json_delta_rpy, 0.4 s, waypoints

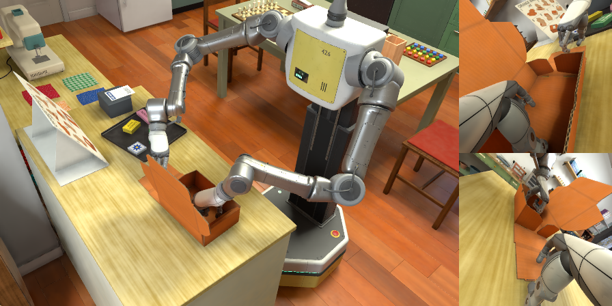R 644 -253 8, 18 5 -98, 49 86 13, 27, tips 15 21 122, 17 80 123, 7 47 80, -11 44 71. L 666 33 18, -4 -5 -100, -76 65 0, 47, tips 12 -8 134, 16 -97 136, 7 -47 79, -11 -44 69. Camera 1231 710 1096, -52 -53 -67, -74 68 4

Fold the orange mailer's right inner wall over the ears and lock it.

{"right": {"position": {"x": 1.4, "y": 14.9, "z": -0.7}, "rotation": {"roll": -0.1, "pitch": 0.1, "yaw": -0.1}, "grip": 0.25, "thumb": {"thumb_x": -0.5, "thumb_y": 0.0, "thumb_z": 0.0}, "index": {"index_x": -0.3, "index_y": 0.0, "index_z": -0.1}, "middle": {"middle_x": 0.0, "middle_y": 0.1, "middle_z": 0.4}, "ring": {"ring_x": 0.0, "ring_y": 0.0, "ring_z": 0.1}}, "left": {"position": {"x": -2.5, "y": 1.9, "z": -16.0}, "rotation": {"roll": -0.2, "pitch": 0.1, "yaw": -0.1}, "grip": 0.54, "thumb": {"thumb_x": -0.9, "thumb_y": 7.0, "thumb_z": -0.2}, "index": {"index_x": 0.0, "index_y": -4.2, "index_z": -0.3}, "middle": {"middle_x": 0.0, "middle_y": 0.0, "middle_z": -0.8}, "ring": {"ring_x": 0.0, "ring_y": -0.1, "ring_z": -0.6}}}
